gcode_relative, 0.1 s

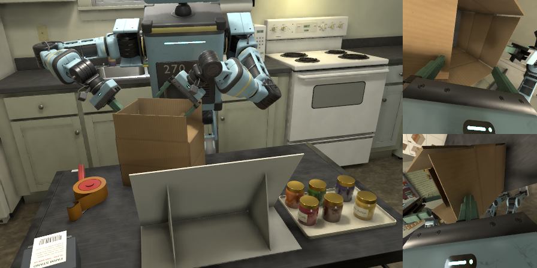R 392 -242 995, 21 63 -75, -23 -71 -67, 0. L 414 -63 1026, -21 -66 -72, -22 -68 70, 110. Base. Camera 1488 -23 1362, -92 5 -39, 7 100 -3

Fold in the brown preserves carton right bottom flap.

T1 G91 G1 X2.2 Y8.8 Z-3.8
T2 G91 G1 X-1.3 Y-2.9 Z-3.5 A3.0 B-1.2 C-0.1 S110.0
